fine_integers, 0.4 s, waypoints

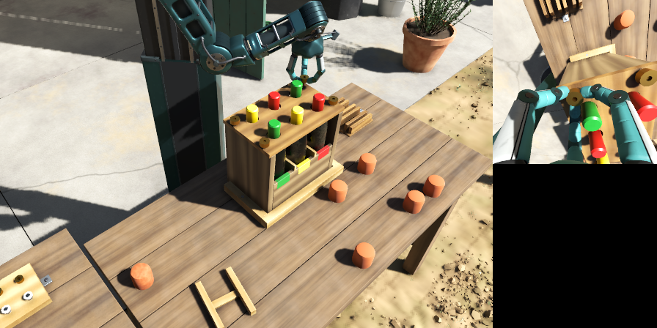R -52 390 302, -2 1 -100, 100 2 -1, 20, tips 0 -19 150, 16 9 150, -16 9 150. Base. Camera 1038 324 1037, -69 -7 -72, -10 100 0
-5182,39013,30153,-21817,-22352,46,2044,0,-1934,15006,1579,912,14952,-1558,899,14953,0,0,0

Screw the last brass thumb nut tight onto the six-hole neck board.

-5010,38856,30005,-21815,-22353,41,544,0,-220,14168,-1120,-188,13162,1139,-99,13165,-31,0,3
